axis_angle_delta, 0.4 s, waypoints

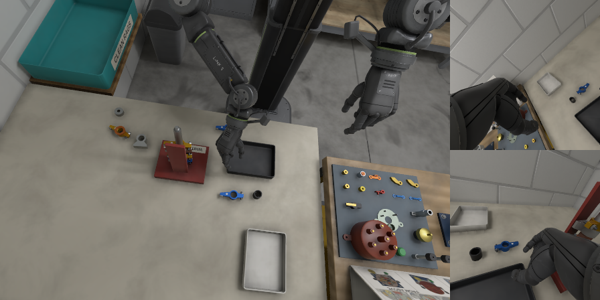R 562 -193 79, 31 36 -88, 77 -64 1, 24, tips 13 14 104, 13 65 105, 5 36 62, -8 34 55, -17 33 50. L 543 1 360, 0 0 -100, -100 0 0, 26, tips 12 -13 105, 13 -65 105, 5 -37 62, -9 -34 56, -18 -33 50. Base. Camera 823 -266 748, -40 5 -91, -11 99 11

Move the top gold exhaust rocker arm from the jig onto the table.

right position: -7.0 -11.1 4.4; rotation: 0.91 -0.24 0.33 1.1; gripper: 2.4; thumb: 0.0 0.0 0.0; index: 0.0 0.0 0.0; middle: 0.0 0.0 0.0; ring: 0.0 0.0 0.0; little: 0.0 0.0 0.0
left position: 0.0 0.0 0.0; thumb: 0.0 0.0 0.0; index: 0.0 0.0 0.0; middle: 0.0 0.0 -0.1; ring: 0.0 0.0 -0.1; little: 0.0 0.0 0.0
base: 0.0 0.0 0.0
